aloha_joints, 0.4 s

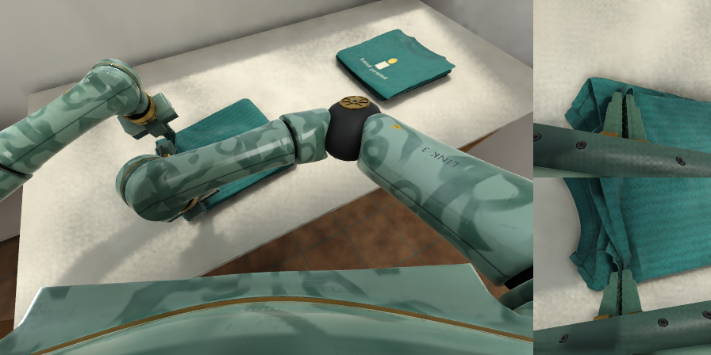R joints 78 -14 -97 96 93 -118 119, 337 139 853, 29 0 -96, 48 -86 15, 3. L joints 59 46 -58 103 82 -102 -70, 541 250 853, 31 0 -95, 48 -87 15, 3. Torso joints 293. Base. Camera 148 -3 1309, 46 -2 -89, -5 -100 0
[1.028, 0.797, -1.017, 1.804, 1.437, -1.781, -1.220, 0.03, 1.360, -0.238, -1.696, 1.670, 1.632, -2.066, 2.082, 0.03, 0.293, 0.000, 0.000, 0.000]

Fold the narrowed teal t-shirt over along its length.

[0.984, 0.826, -1.006, 1.808, 1.395, -1.711, -1.265, 0.00, 1.332, -0.272, -1.724, 1.625, 1.598, -2.053, 2.078, 0.01, 0.293, 0.000, 0.000, 0.000]
